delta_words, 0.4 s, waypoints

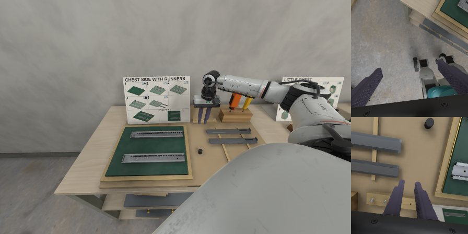R 157 472 498, -1 100 0, -100 -1 -2, 24. L -349 215 -32, 0 100 0, 78 0 63, 128. Base. Head -39 41. Camera 1361, 0 66 75, 100 0 0

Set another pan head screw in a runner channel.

R right 60 down 15 away 58 tipaway 0 L right 0 B500500500
